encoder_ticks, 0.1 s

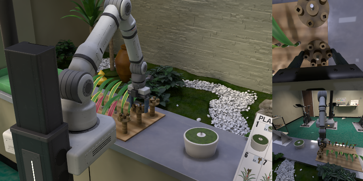R joints -1 51 106 0 23 12, 571 5 104, -1 0 -100, -19 -98 0, 83. Torso joints 484. Base. Camera -988 -831 999, 80 44 -41, 47 -88 -2
2041,2628,3258,2049,2312,2180,83,484,0,0,2048

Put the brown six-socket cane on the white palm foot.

2047,2580,3274,2048,2345,2141,73,484,0,0,2048
